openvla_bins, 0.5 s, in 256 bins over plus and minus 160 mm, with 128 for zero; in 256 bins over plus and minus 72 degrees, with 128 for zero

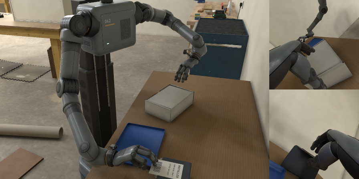R 61 280 886, 86 51 -4, 42 -73 -54, 26, tips 17 25 124, 25 68 125, 6 68 125, -13 40 67. L 279 -63 1405, -22 95 24, 58 -7 81, 96, tips 17 13 122, 29 -104 124, 6 -107 125, -18 -107 121. Base. Camera 741, -2 -88 -47

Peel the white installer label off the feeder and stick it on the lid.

129 128 127 128 128 128 44 128 133 128 128 124 128 128 124 128 128 128 128 128 128 128 128 128 128 255 128 128 128 128 128 128 128 128 128 128 128 128 128 128 128
